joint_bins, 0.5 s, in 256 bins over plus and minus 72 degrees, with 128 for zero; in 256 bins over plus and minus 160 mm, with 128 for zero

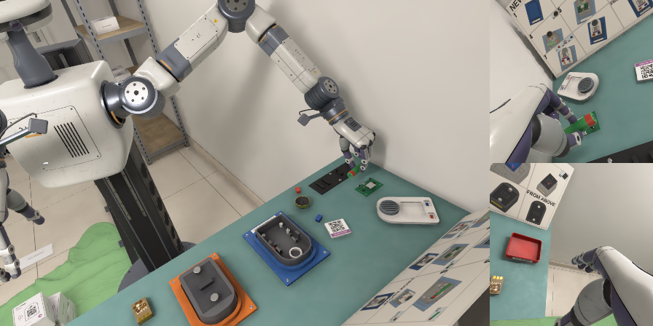R joints 111 16 -86 114 -104 96 -83, 449 36 268, 0 0 -100, 100 0 0, 96, tips 15 -12 123, 21 106 124, 4 106 125, -13 107 122, -28 104 102. L joints 37 125 -93 95 35 10 80, 228 745 68, 11 7 -99, -84 -52 -13, 4, tips 15 -33 124, 16 -60 125, 7 -44 64, -9 -41 57, -21 -41 52. Torso joints 632. Base. Camera 864 425 631, -81 2 -59, 15 97 -17

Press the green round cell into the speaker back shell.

128 128 128 128 128 128 128 255 128 128 128 128 128 128 128 128 128 128 128 128 128 128 128 118 129 155 162 130 94 133 0 128 128 128 128 128 128 128 127 127 128 127 128 128 127 127 128 128 128 128
